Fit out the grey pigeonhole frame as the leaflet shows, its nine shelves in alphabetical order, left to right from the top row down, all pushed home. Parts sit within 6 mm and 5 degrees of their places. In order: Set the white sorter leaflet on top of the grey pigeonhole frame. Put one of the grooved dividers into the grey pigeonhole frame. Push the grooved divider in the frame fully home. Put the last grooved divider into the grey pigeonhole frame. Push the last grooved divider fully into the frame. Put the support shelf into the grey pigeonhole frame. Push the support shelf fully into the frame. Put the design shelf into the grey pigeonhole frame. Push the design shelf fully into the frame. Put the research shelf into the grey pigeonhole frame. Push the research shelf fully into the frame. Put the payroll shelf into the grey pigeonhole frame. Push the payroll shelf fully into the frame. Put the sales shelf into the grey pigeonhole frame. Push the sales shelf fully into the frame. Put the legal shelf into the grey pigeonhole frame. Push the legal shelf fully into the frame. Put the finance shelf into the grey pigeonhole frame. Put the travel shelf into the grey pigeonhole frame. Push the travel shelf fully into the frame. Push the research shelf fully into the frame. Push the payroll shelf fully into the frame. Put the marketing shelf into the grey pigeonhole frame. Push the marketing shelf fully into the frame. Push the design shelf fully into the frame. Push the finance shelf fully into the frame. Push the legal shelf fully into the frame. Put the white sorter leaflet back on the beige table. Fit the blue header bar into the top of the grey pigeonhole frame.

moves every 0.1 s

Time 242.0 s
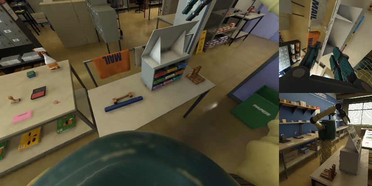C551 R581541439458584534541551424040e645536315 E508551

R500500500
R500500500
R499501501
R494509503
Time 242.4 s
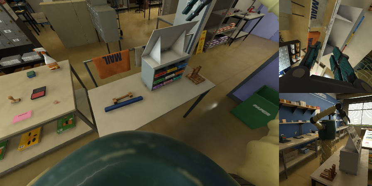C551 R581542440458584534541551424040e645536315 E508551

R490518506500500500485
R488523509e497511508
R487524510e496512509
R488523509e496510508
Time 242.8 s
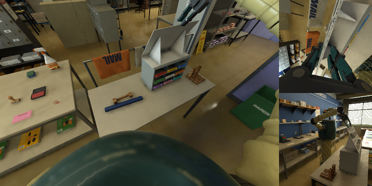C551 R576552443458584533541550424025e644540317 E508551

R489520508e496508507
R490517506e497508506
R491516505
R495509504
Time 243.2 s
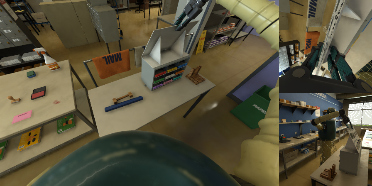C551 R572560446458584534541551424025e642543320 E508551

R498502501
hold
R499499499500500500475
hold
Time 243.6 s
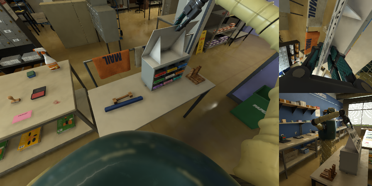C551 R572560447458584534541551424021e642543321 E508551

hold
hold
hold
hold
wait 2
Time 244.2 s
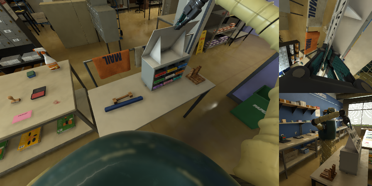C551 R572560447458584534541551424003e642543321 E508551

R500488499500499500500
R499477498500498500500
R496474495501493500500
R494479491501488500500
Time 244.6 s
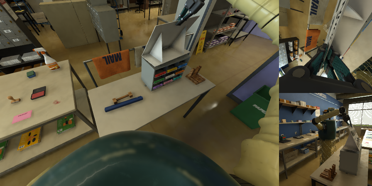C551 R571552445456584530547550427003e640540321 E508551

R494484490501484500500e494501506
R494487489501483500500e494503506
R494489489500482500500e493502505
R493489488500482500500e492500505
